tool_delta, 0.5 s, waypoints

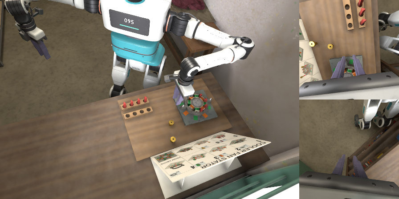R -493 708 678, 0 100 0, 84 0 -54, 32. L 202 785 482, 0 100 1, -32 0 95, 30. Base. Camera 900, 6 85 52, 100 -8 0

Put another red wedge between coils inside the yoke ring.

R500500500500500500500 L643588522500500497500 B500500500
